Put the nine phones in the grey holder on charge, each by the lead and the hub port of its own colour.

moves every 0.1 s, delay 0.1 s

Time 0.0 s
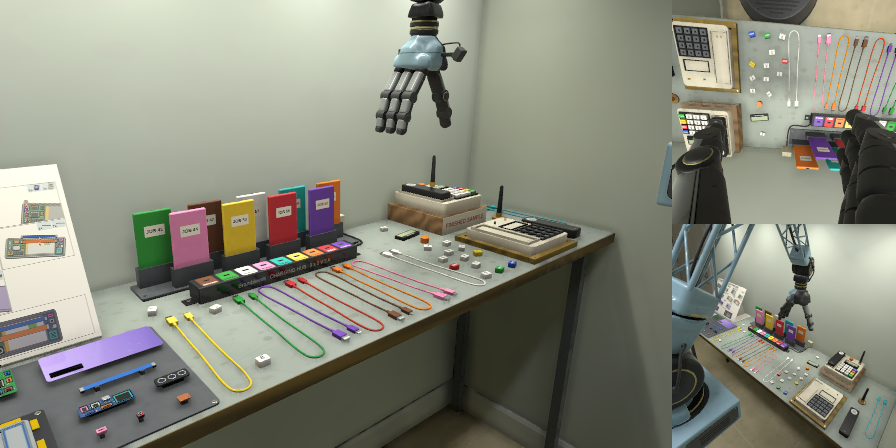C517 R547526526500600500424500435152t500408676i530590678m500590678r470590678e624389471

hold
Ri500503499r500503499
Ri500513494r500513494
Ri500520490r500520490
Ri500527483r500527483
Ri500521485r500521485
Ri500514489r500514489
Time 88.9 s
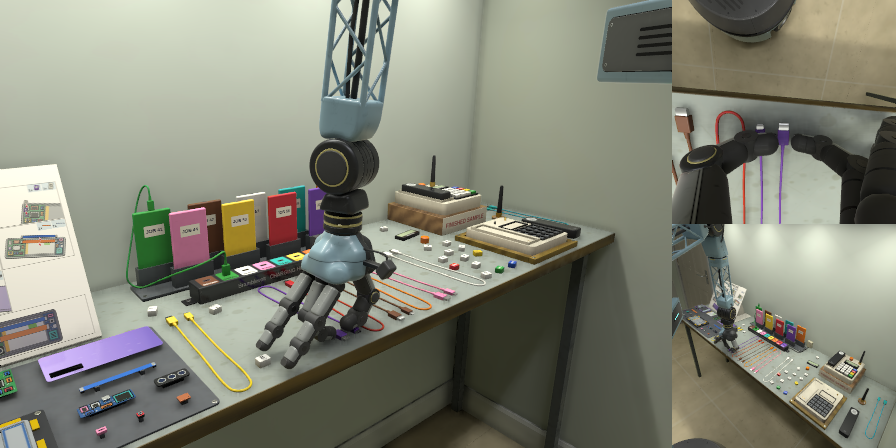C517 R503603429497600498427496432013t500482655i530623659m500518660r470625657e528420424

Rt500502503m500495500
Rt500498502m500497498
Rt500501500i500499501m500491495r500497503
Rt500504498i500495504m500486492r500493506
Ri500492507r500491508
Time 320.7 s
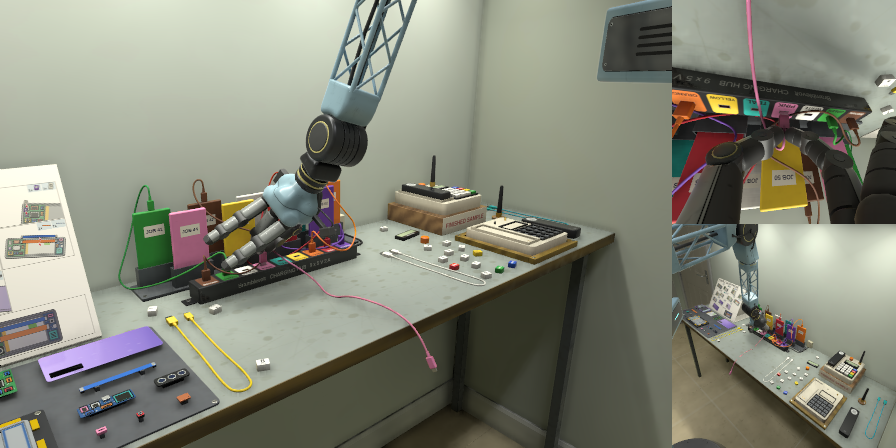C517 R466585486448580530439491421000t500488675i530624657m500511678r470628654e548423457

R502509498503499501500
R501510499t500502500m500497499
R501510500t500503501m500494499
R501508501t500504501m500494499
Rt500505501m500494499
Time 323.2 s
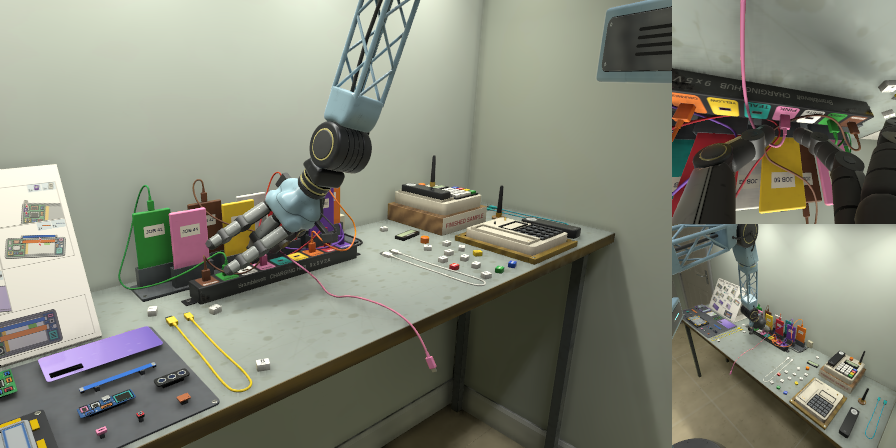C517 R467587486446578532441493420024t500475675i530626656m500523678r470628654e547425457

Ri500503497
hold
R501499500
R503495498i500501499
R507490496
R511485494
R514482492e509481501
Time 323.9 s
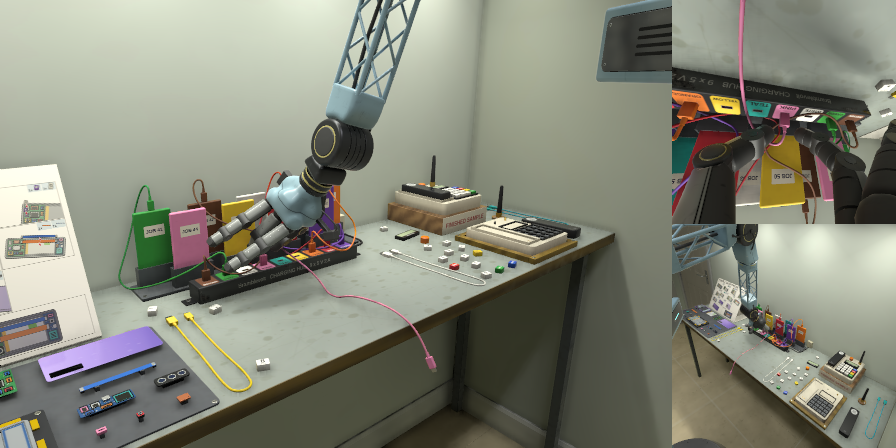C517 R467585486446578532441493420026t500475676i530628654m500524678r470628654e548422457

R514480492e510479501
R513482492
R507488494
hold
hold
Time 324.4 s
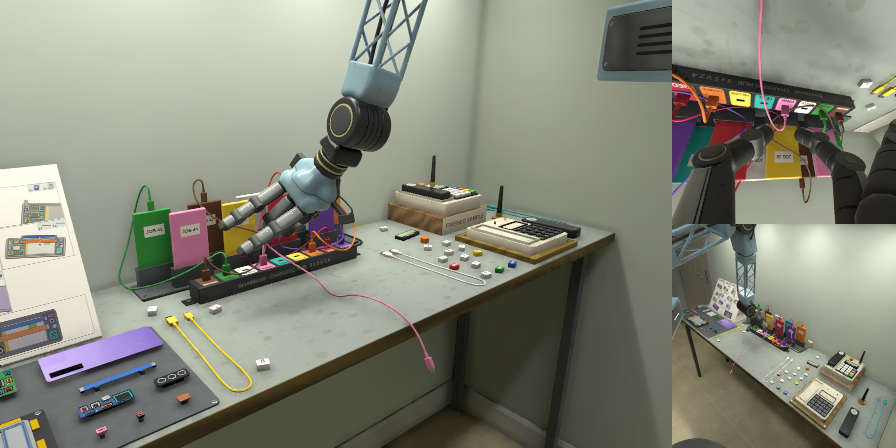C517 R474576482446578533441493420027t500474676i530628654m500524678r470628654e552413457

hold
R512501492499500500500
R525503483497500499500
R538505475495500497500
R545507470494500495500e513491508
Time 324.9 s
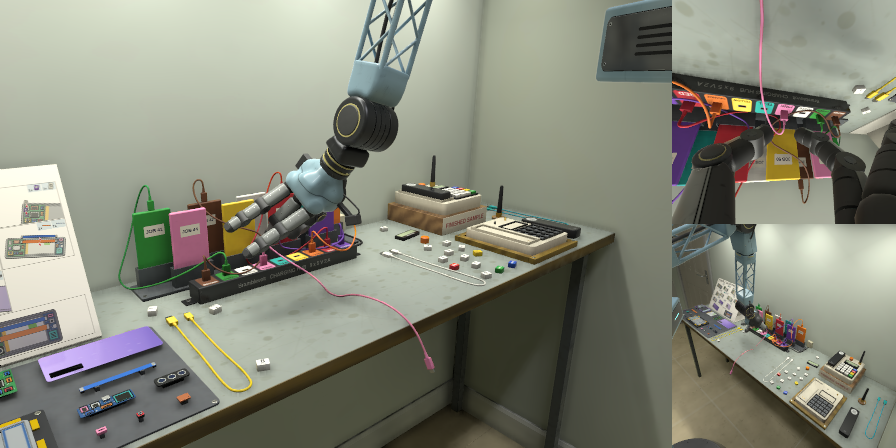C517 R479577478447579531441492420027t500474676i530628654m500524678r470628654e554412458

R549508466492500494500
R550508465491501493500
R551507464490502492500
R552508464490503490500
R552509464491504489500e500493495
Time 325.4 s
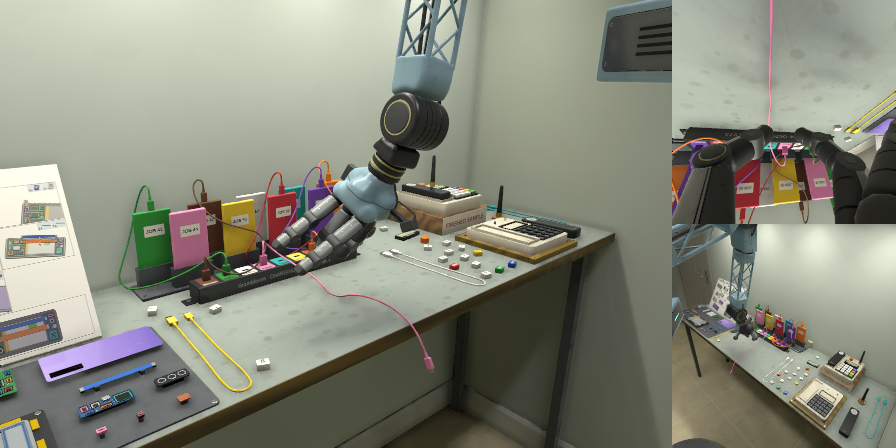C517 R504580461456587520438487422027t500474676i530628654m500524678r470628654e560407461

R551510465493505489500e494496491
R550512464494506488500e487499487
R550514464495507488500
R550517464497507489500
R548521467499507491500
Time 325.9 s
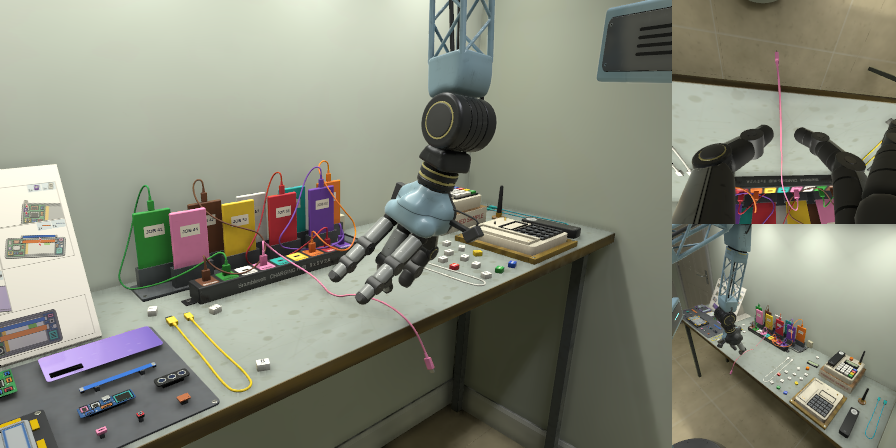C517 R531586442475596512429491430027t500474676i530628654m500524678r470628654e556406457

R536531477499505494500
R522540488e487546509
R509541499500501498500e491545511
R500534502
R497519502
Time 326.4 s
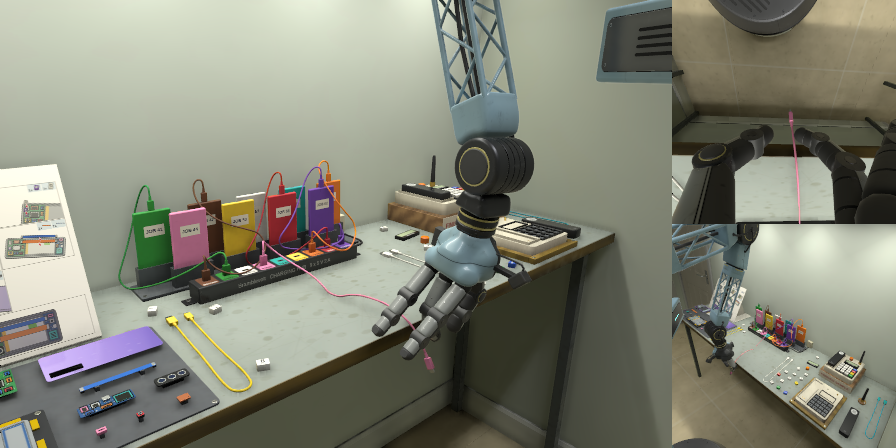C517 R547603432485598512424496436027t500474676i530628653m500524678r470628654e549424458

hold
hold
hold
hold
R497502498498497498500
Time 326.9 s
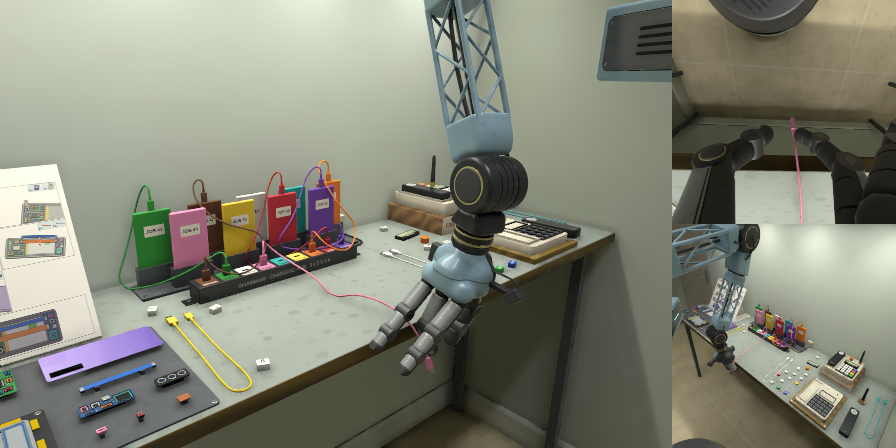C517 R547608433485598513423497436027t500474676i530628653m500524678r470628654e547429459

R495504497495495495500
R492505497492493492500
R491505499491492490500
R491505501491491490500
R491505502491492492500
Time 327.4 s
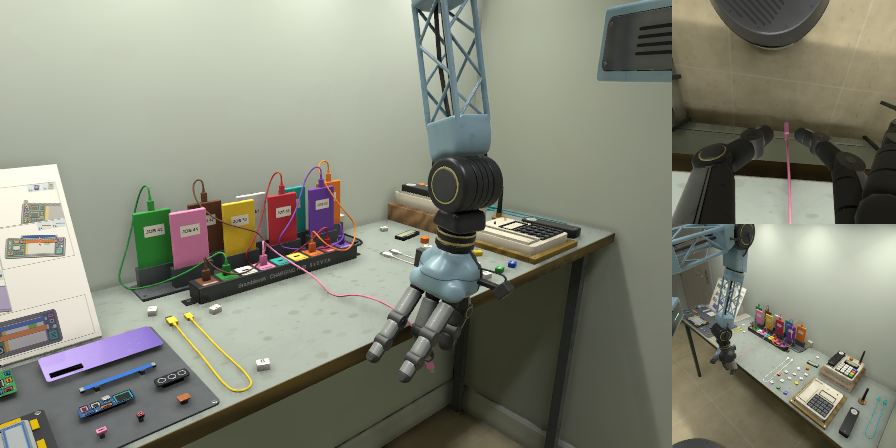C517 R544610432495600502430498429027t500474676i530628653m500524678r470628654e543427453

R492504504494495495500
R493503506497498497500
R496502504
hold
hold
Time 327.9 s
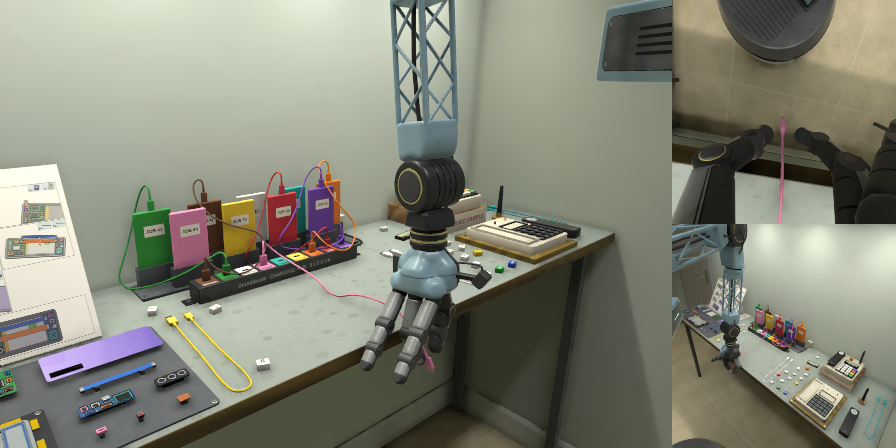C517 R540612433504600493436497424027t500474676i530628653m500524678r470628654e538427447

hold
R500501500
R499501501
hold
R500500501
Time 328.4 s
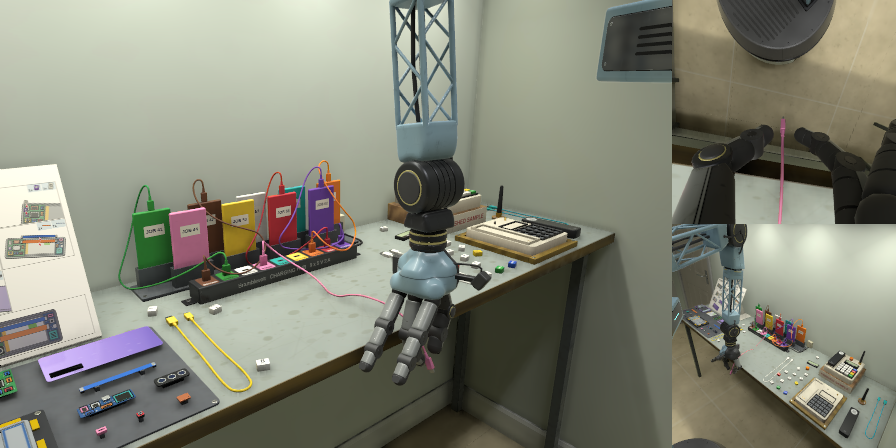C517 R540612433504600493436497424027t500474676i530628653m500524678r470628654e538427446

hold
hold
R500500500t500507501m500496501
hold
Rt500508500m500496501
Rt500509499m500494500
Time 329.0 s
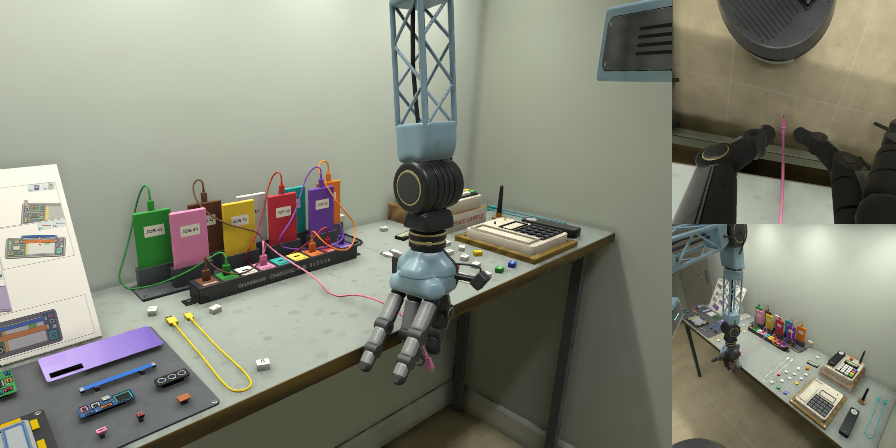C517 R540612434504600493436497424021t500478677i530628653m500522679r470628654e538427447

Rt500510498m500494499
Rm500493499
Rm500493498
Rm500493499
Rm500493498
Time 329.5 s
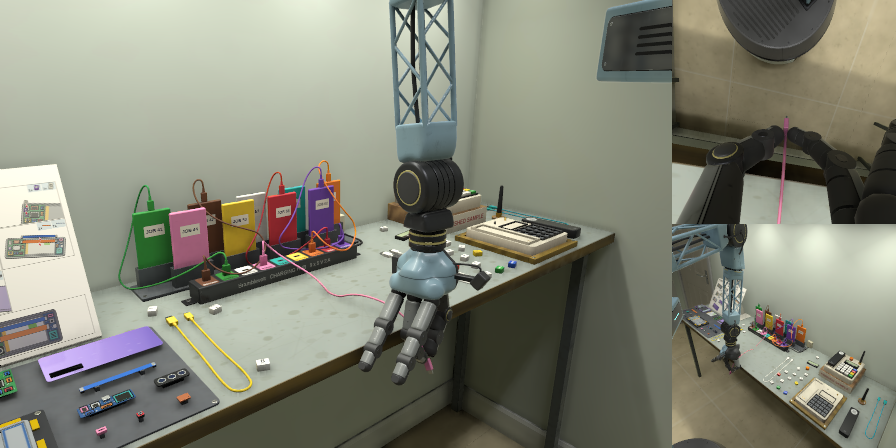C517 R540612434504600493436497424002t500488675i530628653m500514678r470628654e538427447

Rt500503500m500492498
Rt500504499m500491496
Rt500505498
R501499499t500506498
R504496496
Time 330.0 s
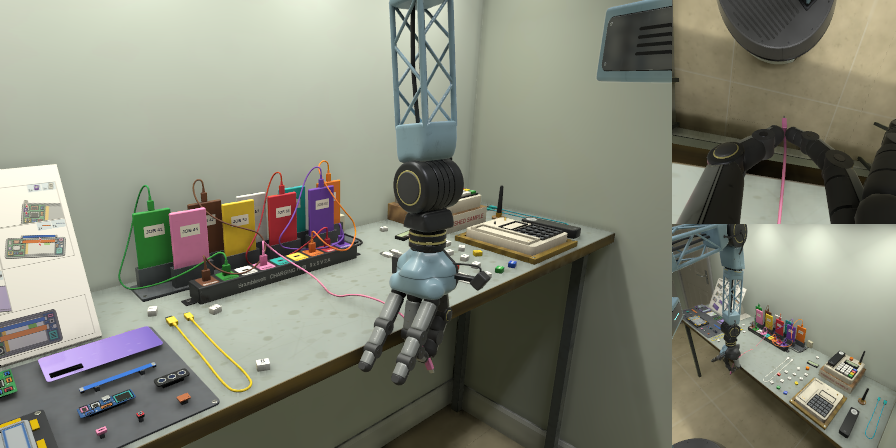C517 R540612434504600493436497424000t500488676i530628653m500512678r470628654e538427447

R507493492501498500500
R508492490506489501500
R508492489510480502500
R507494489513472503500e475496456
R506495492513467505500
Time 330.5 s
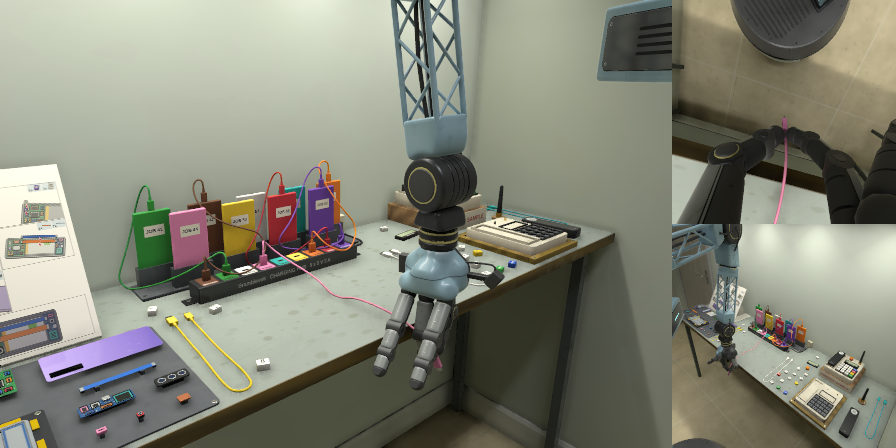C517 R543609430502600501447502415000t500489675i530628653m500512678r470628654e534424439

R507497494511464506500
R506497494507463507500
R506498494502463508500
R507498496498464508500e512508528
R508499496494466506500e521503542
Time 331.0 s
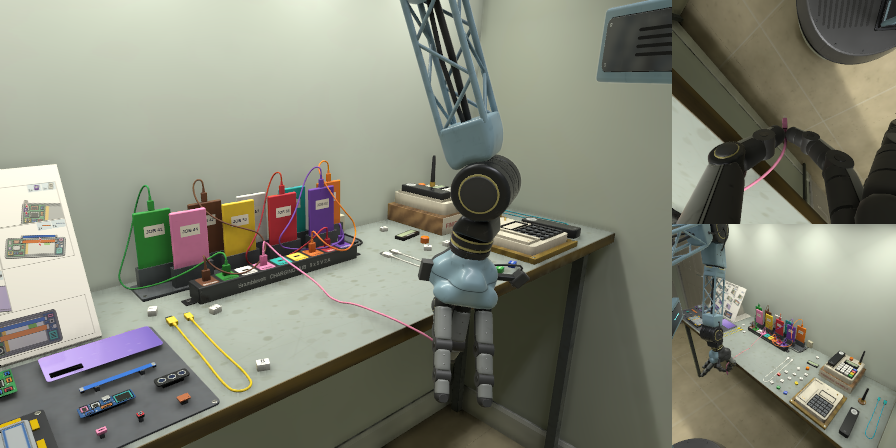C517 R546608427487598513501513401000t500489675i530628653m500512678r470628654e528427429

R507500496491469504500e528501548
R506500496489474502500e530499546
R505500497490481501500e529498541
R503499499494490500500e520498527
hold
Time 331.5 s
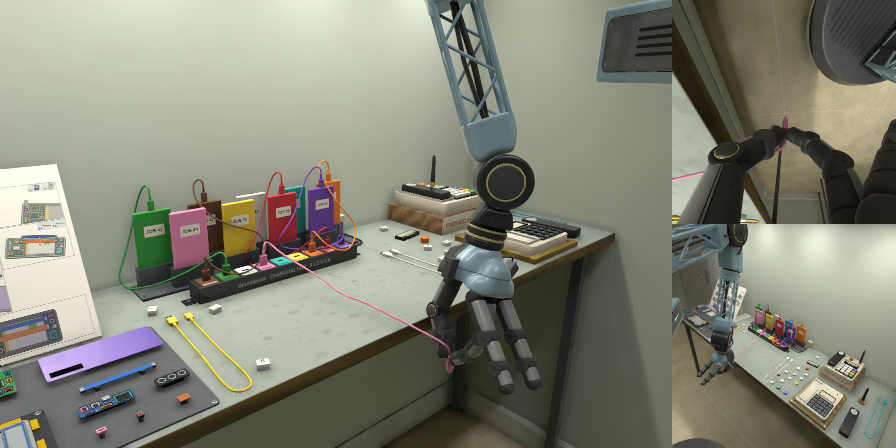C517 R549607424478597488555502416000t500489675i530628653m500512678r470628654e540428449

hold
hold
R501500500t500494499m500504499
Rt500495498
Rt500495498m500504499
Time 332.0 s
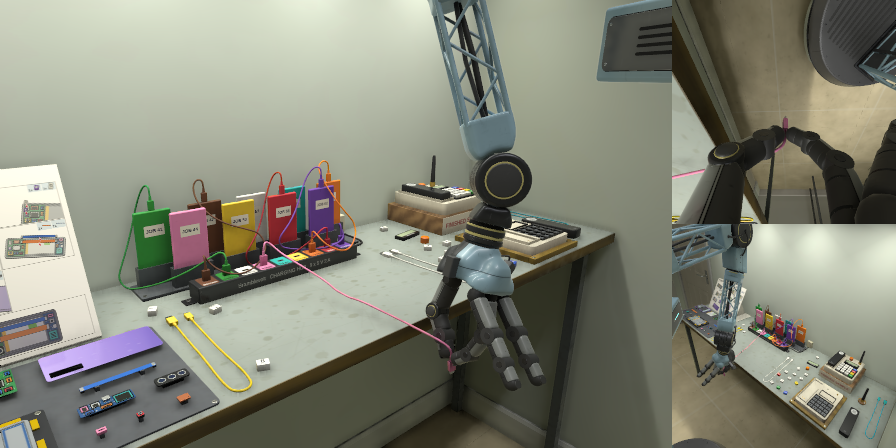C517 R549607424479597486557500418000t500489675i530628653m500513678r470628654e542427452

Rt500494499m500504499
Rt500491501m500505500
Rt500489502m500506501
Rt500489502m500507501
Rt500490501m500506501
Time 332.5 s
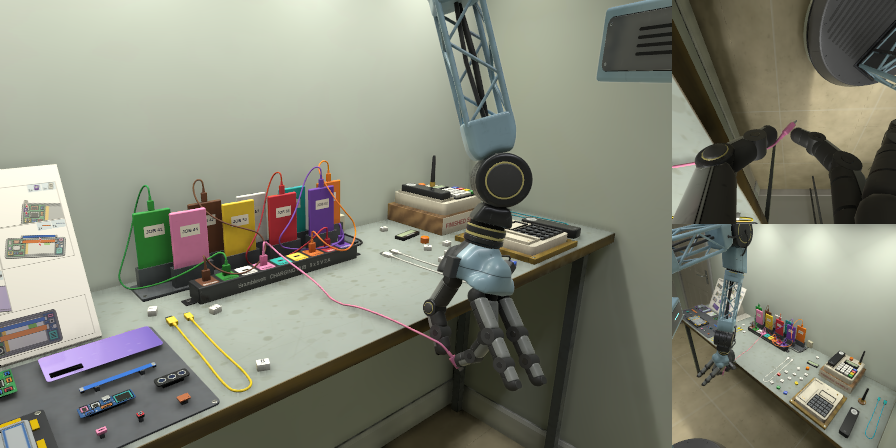C517 R549607424479597486557500418019t500477675i530628653m500520677r470628654e542427452

Rm500506500
Rm500506500
Rm500505500
hold
hold
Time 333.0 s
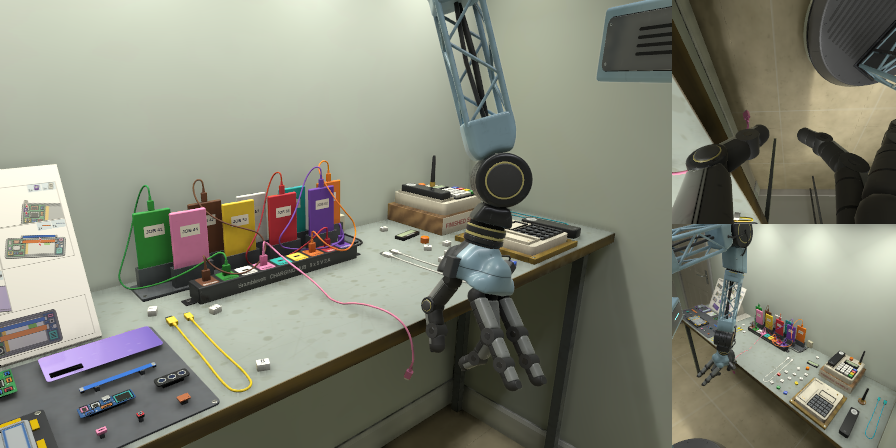C517 R549607424479597486557500418038t500468676i530628653m500529678r470628654e542427452

R502493497
R504487495500501500500
R506483493500510498500
R505484494499520495500
R501492498500530493500
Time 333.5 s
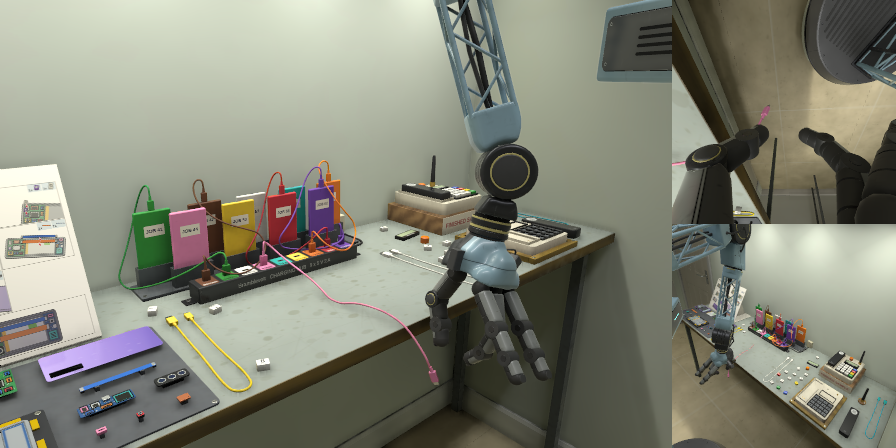C517 R551603422479597487552500415040t500467676i530628653m500530678r470628654e542423450

R498501503501536493500e494498490
R497507504502539495500
R497509505504540498500
R497510504505539501500
R496511503505539504500e492519498
